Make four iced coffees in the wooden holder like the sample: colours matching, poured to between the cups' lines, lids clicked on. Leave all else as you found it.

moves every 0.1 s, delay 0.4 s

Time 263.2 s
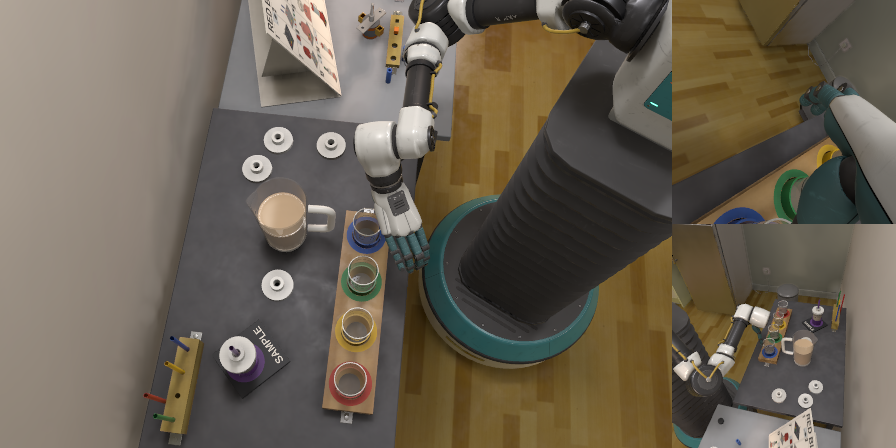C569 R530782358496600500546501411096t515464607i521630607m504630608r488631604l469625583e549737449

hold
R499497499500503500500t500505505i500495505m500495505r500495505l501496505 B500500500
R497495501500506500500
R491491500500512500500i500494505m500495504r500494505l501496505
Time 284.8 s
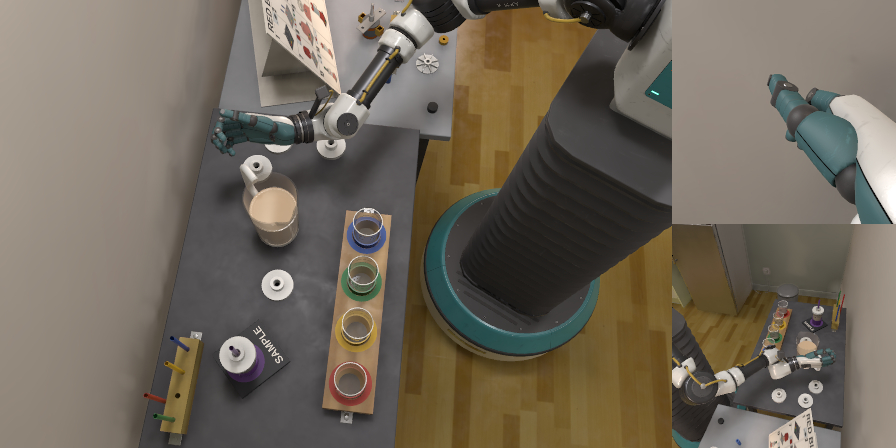C569 R449761387447482417416496554000t564595580i523580605m505584611r486578606l468568591e550735457

R501512500
R501505500
hold
hold
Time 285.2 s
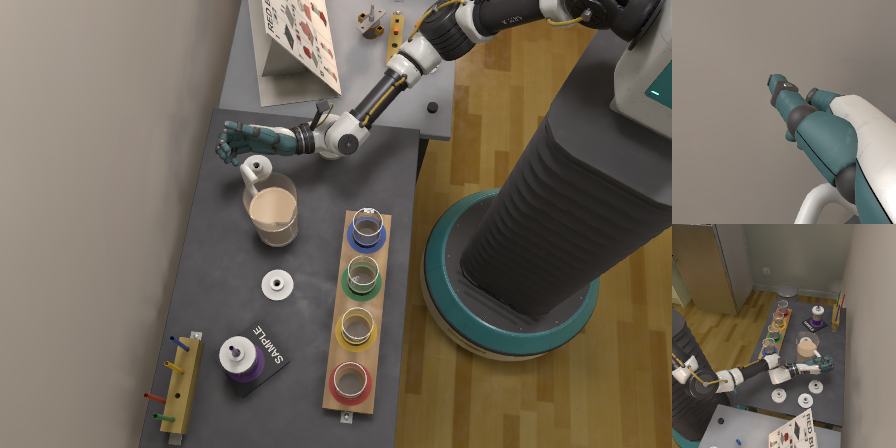C569 R449772387446481418417497555000t564595580i523580605m505584611r486578606l468568591e555745448

hold
hold
hold
R500498500
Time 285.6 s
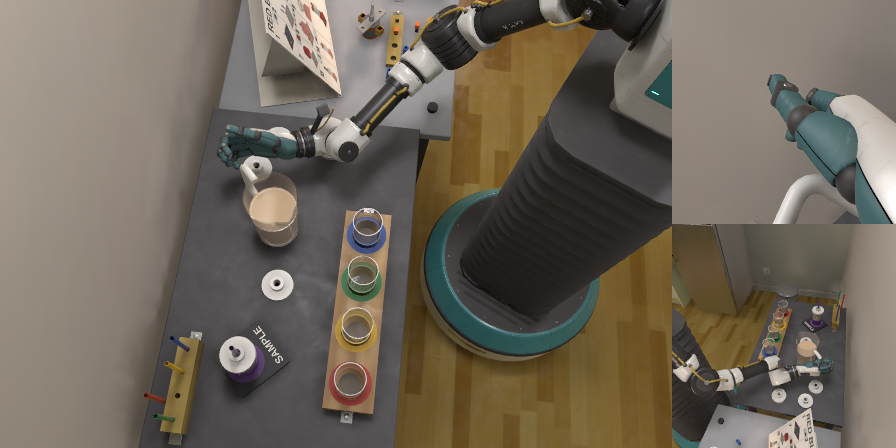C569 R449774387446481418417497555000t564595580i523580605m505584611r486578606l468568591e556747445

hold
hold
hold
R500501497
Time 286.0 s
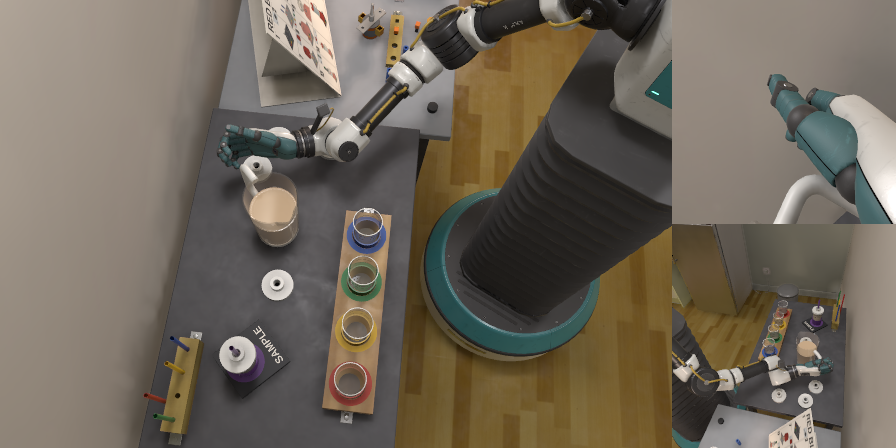C569 R449774387446481418417497556000t564595580i523580605m505584611r486578606l468568591e556747445

R498506494
R495514490
R494519486
R497517484
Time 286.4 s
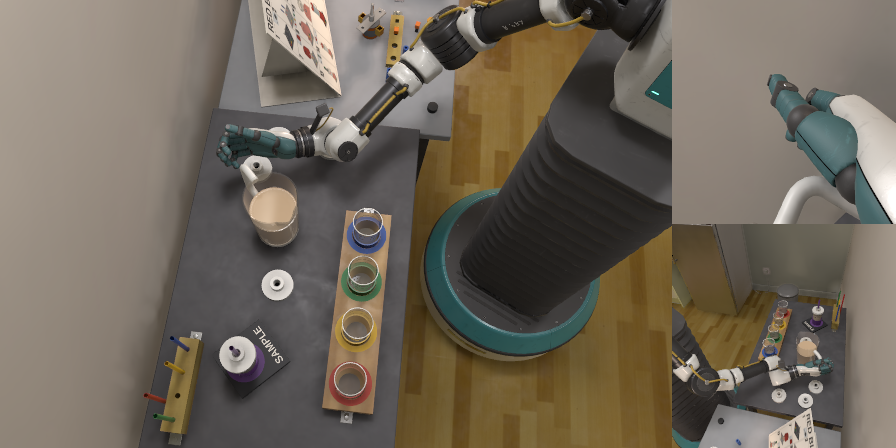C569 R448774387446481418417497556000t564595580i523580605m505584611r486578606l468568591e556747445

R502510485i499487493m500485492r501487492l502490493
R506503488
R508500491i500488492m500486492r501487492l501490493
R508498494i500490491m500489490r501489490l501492492
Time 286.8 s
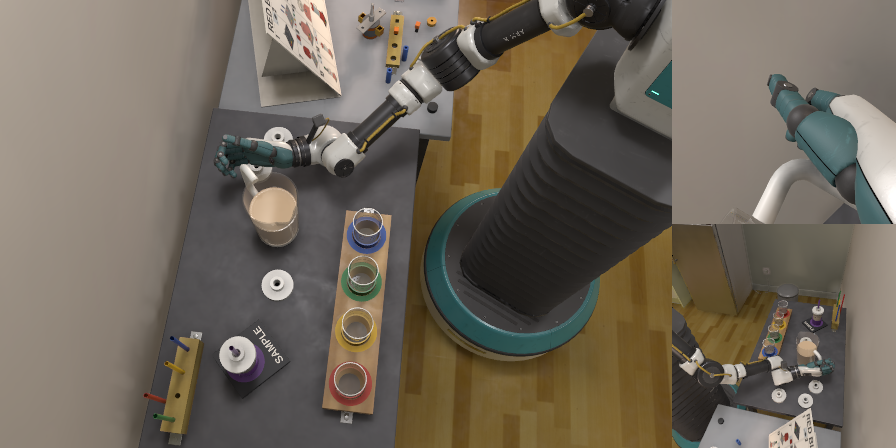C569 R446781383446481418417497555000t564595580i523580605m505584611r486578606l468568591e556751434

R506498496i500491491m500490490r500490490l501493492
R504497497i500492490m500491489r500492489l501494491
R502497498i500493490m500493489r500493489l500499500
Rm500493489r500494489l499501503
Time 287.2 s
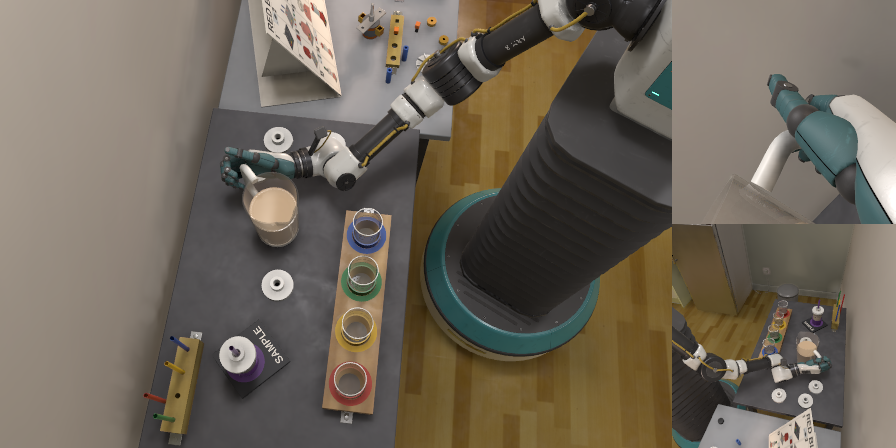C569 R448783379446481418417497555000t564595580i523567597m505569603r488564597l470558584e557752428

Ri500501502m500493488r500494489
Rm500493488r500494488
Rm501494488r500495488
Ri500499499m501500500r500500501l500499499
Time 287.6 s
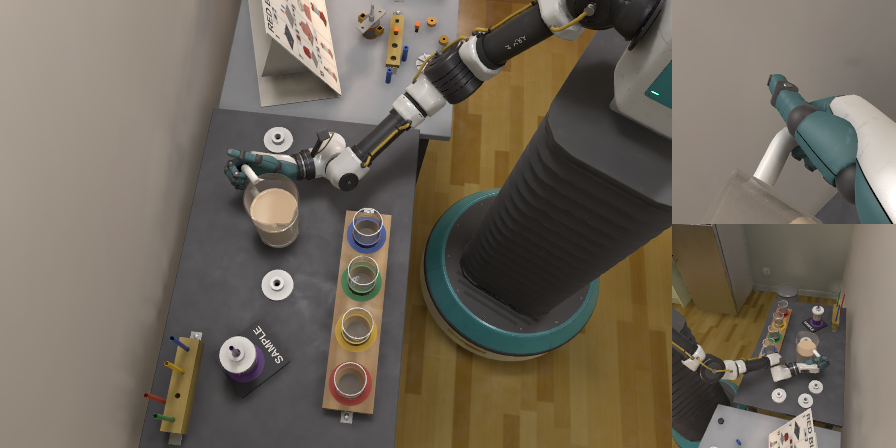C569 R448783378446481418417497555000t564595580i522556584m505557588r488553583l471552577e558753428

Rt499501500i500499498m500501500r500501500
Rt497502499m500500499r500501500l501499498
Rt495502499i500498497m499500499r500500499l501499498
Rt497502499i500498497m500500498r500500499l500499498
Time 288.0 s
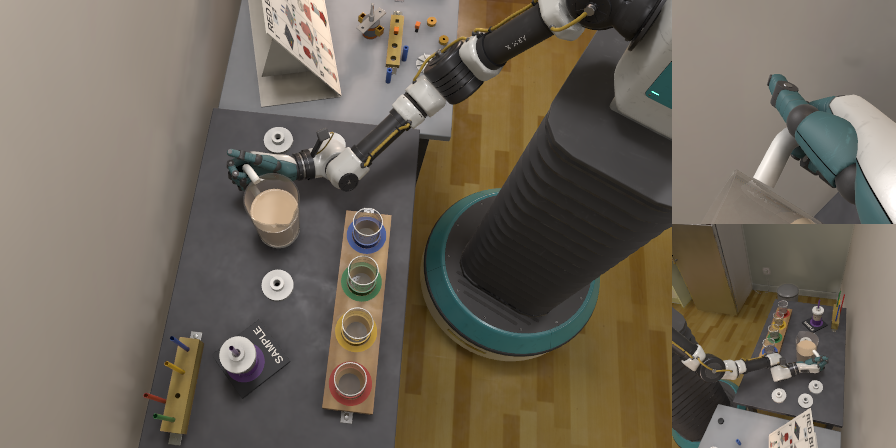C569 R448783378446481418417497555000t564595580i522558588m505549573r488546568l470553580e558753428

Rt496502499i500498497m500500498r500500499l500499498
Rt496502499i500498497r500500498l500499498
Rm500500498r500500498
Rt497501499i500499498m500500498r500500498
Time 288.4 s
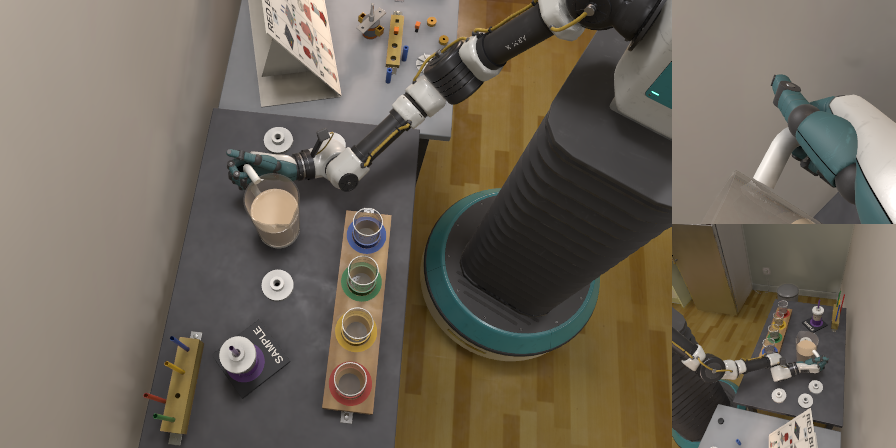C569 R448783378446481418417497555000t560597579i522556584m505550574r488547570l471552577e558753428

Rt498501500i500499498m500500498r500500498l500499499
Ri500499498m500500498r500500498
Rt499500500i500499498m500500497r500500498
Ri500499497r500500498l500499499
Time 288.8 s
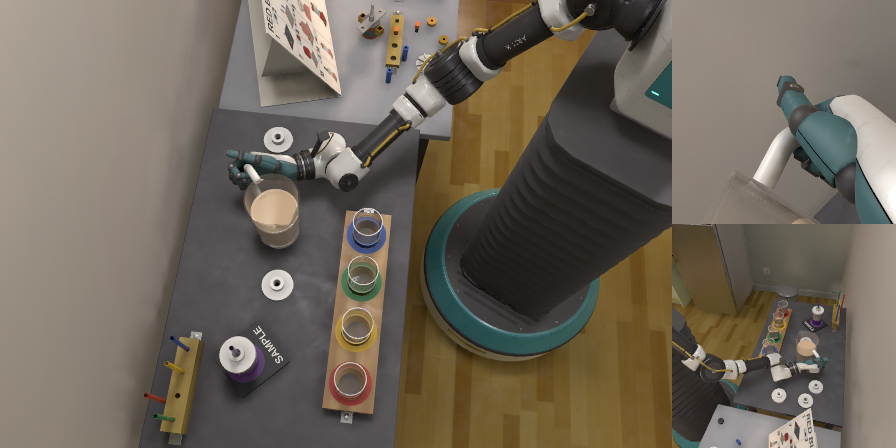C569 R448783378446481418417497556000t557599578i522554581m505549572r488547568l471551575e558753428

Rm500500497r500500498
Ri500499497m500500497r500500498
Ri500499497r500500498l500499499
Rm500500497r500500498
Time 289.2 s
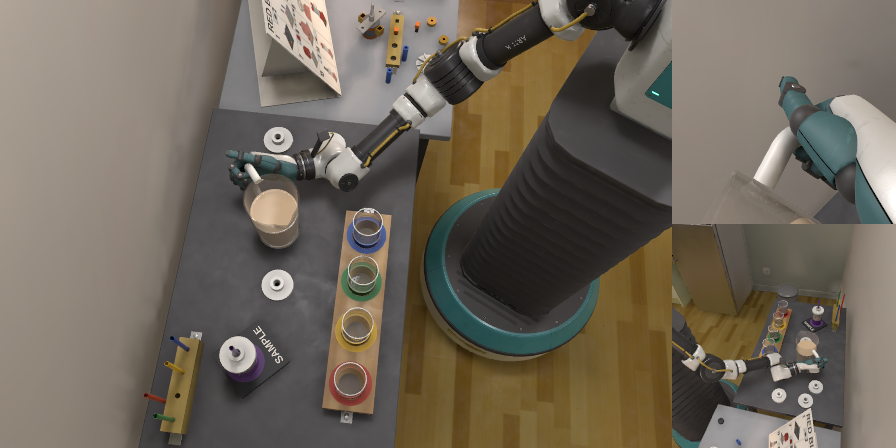C569 R448783378446481418417497556000t555600578i522553579m505549570r488547566l471550574e558753428

Ri500499497r500500498
Rm500500497r500500498l500499499
Ri500499497
Rt499500500m500500497r500500498
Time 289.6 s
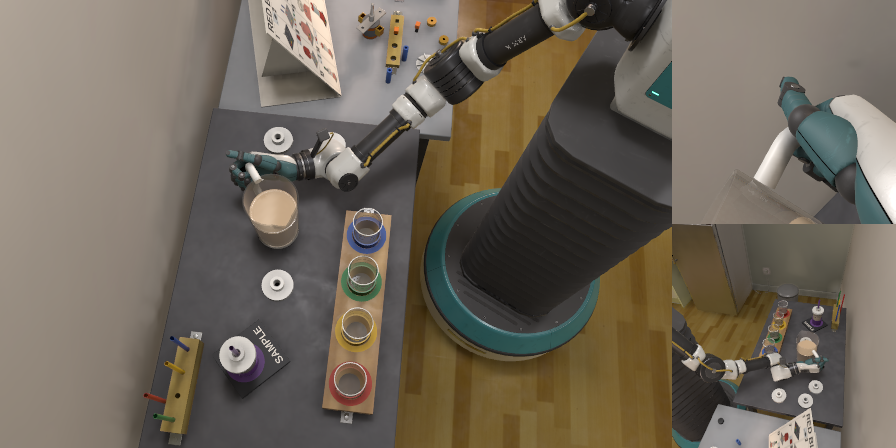C569 R448783378446482418417497556000t555600578i522551576m505548567r488546563l471549573e558753428

Ri500499497l500499499
Rm500500497r500500498
Ri500500497
Ri500500497m500501498r500500498l500499499
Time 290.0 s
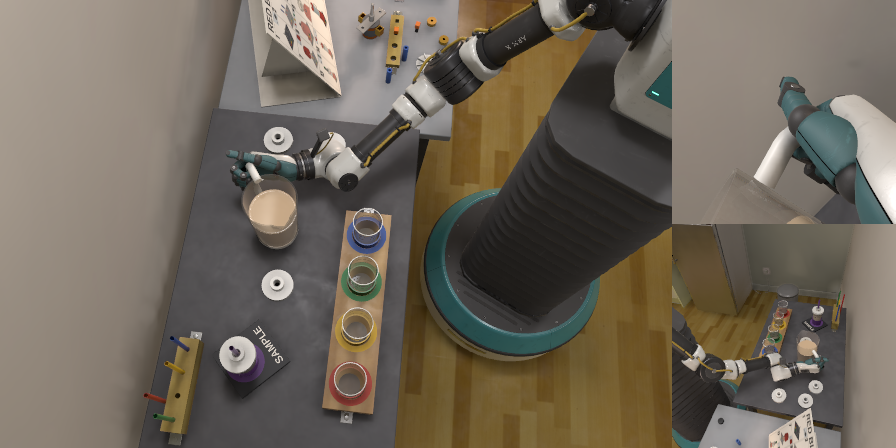C569 R448783378446482418417497556000t555600578i522550573m505547565r488546562l471548572e558753428

Rm500501498
R502497500i500500497m500501498
Rm500501498r500500498l500500499
Rm500501498
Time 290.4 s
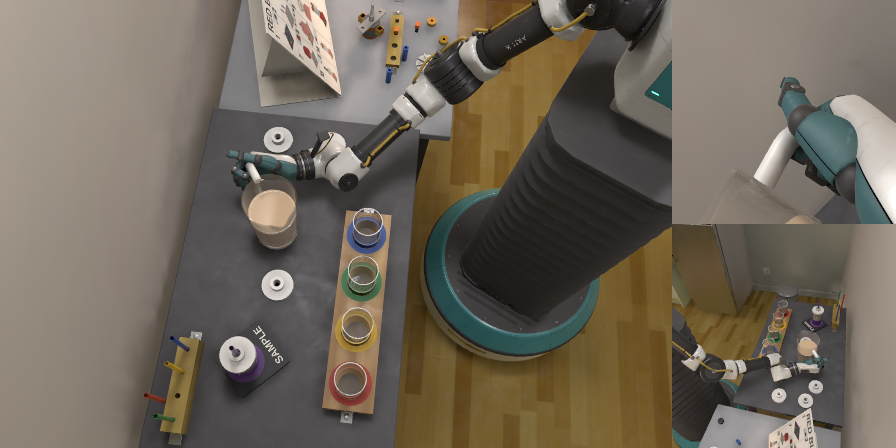C569 R448783378446482418417496556000t554600578i522549571m505546562r488545560l471547572e558753428

R502497501i500500498m500501498
Rm500501498r500501498l500500499
Ri501500498m500501498
Ri501500498m500501498
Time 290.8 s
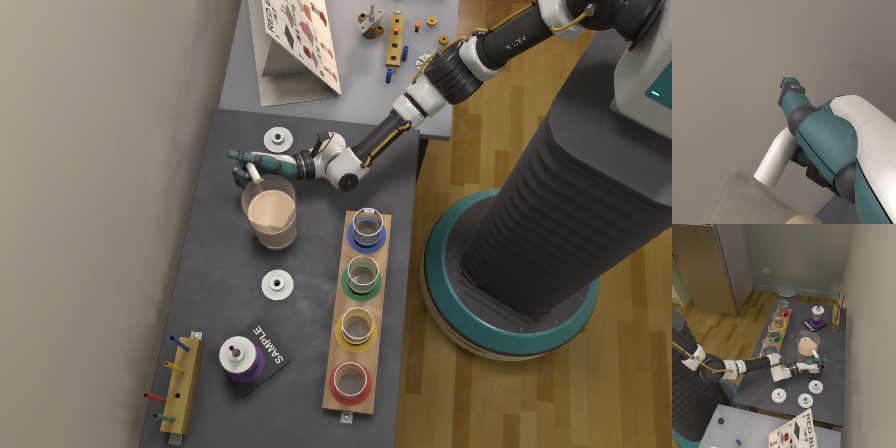C569 R448783378446482418417496556000t554600578i522548568m505546561r488545559l471547571e558753428

R501497500499500499500i500500498m500501498r500501498l500500499
Ri500500498m500501498
R500496500498500498500i500500498m500501498
R498495499i500500498m500501498l500500499
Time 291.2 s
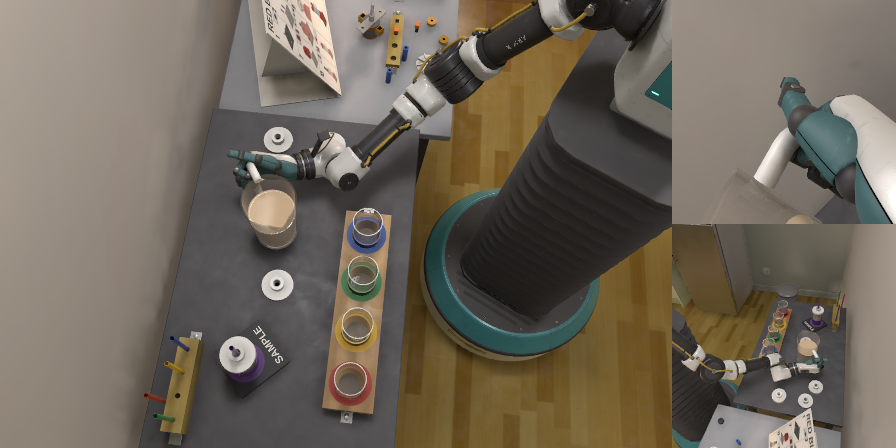C569 R449783378446482418417496556000t554600578i522547567m505546559r488545557l471547570e558753429

R497494499498499497500i500500498m500501498r500501498
R496493499497499497500i500500497m500501498
R496492500497500496500m500501498l500500499
R495492500497500496500m500501498
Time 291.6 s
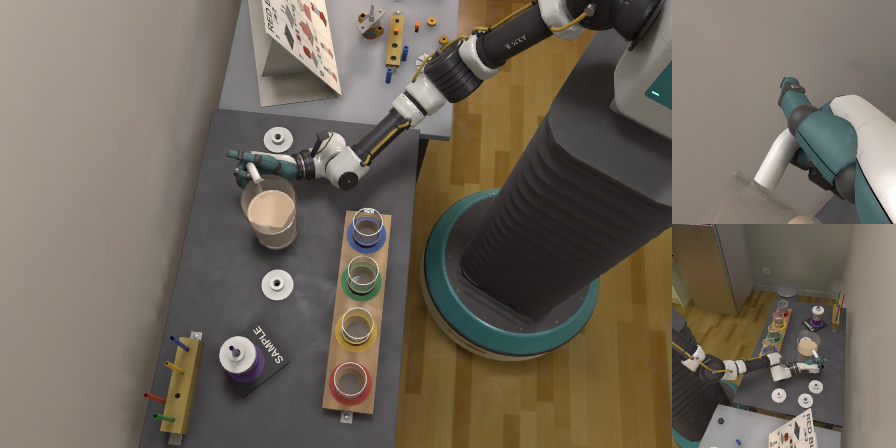C569 R448783378445482418417498556000t554600578i522546566m505545557r488545556l471547569e558753429

R495492499497500495500i501501497m500501498r499501498
R496492498497500495500m500501498l500500499
R496490499497500496500i501501497m500501498
R497487500498500495500i500502497r500501498
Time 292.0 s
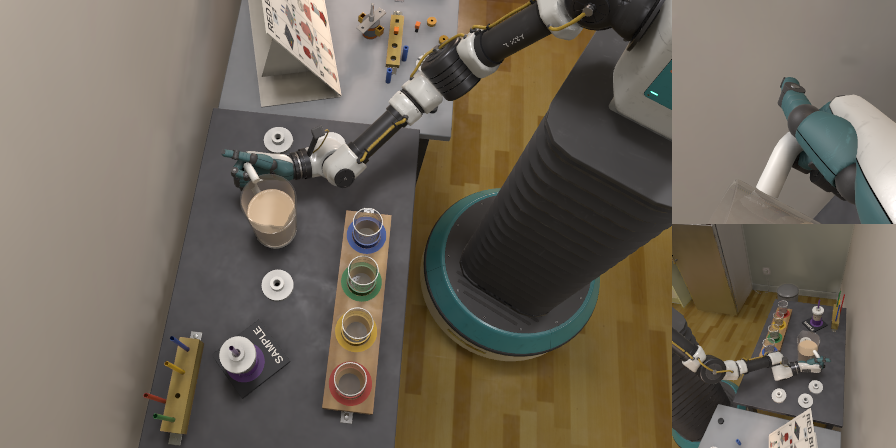C569 R446782378445481419417502556000t554600578i522544564m505544555r488544555l471548568e557752430

R498484500498500495500i500502497l500500499
R500483499i500502497
R501487500i501502497r500501498
R501491500i501502497l500500499
